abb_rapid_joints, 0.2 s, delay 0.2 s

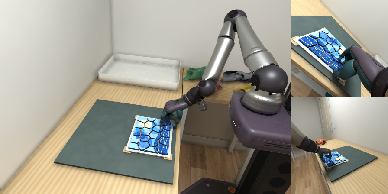R joints 72 66 51 142 7 -40 -73, 396 -23 54, 14 3 -99, 97 20 14, 24, tips 15 20 124, 15 74 125, 7 43 74, -10 41 64, -22 40 58. Torso joints 723. Base. Camera 401 736 659, 12 -84 -53, -98 -18 5
MoveAbsJ [71.7,66.2,50.8,141.6,7.1,-39.9,-72.9], vmax, fine, tool0;
g_MoveTo 23.5;
Set_thumb [14.7,20.0,124.4];
Set_index [15.0,73.8,125.3];
Set_middle [6.5,43.3,73.9];
Set_ring [-10.0,41.3,64.4];
Set_little [-22.2,40.2,57.6];
Set_torso [722.6];
Set_base [0.0,0.0,0.0];

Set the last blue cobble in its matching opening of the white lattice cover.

MoveAbsJ [71.8,65.3,51.4,141.9,7.8,-39.5,-72.6], vmax, fine, tool0;
g_MoveTo 26.4;
Set_thumb [14.7,16.3,124.4];
Set_index [15.0,76.7,125.3];
Set_middle [6.5,43.3,74.2];
Set_ring [-10.0,40.3,65.4];
Set_little [-21.3,39.6,58.7];
Set_base [-0.2,-0.1,0.0];
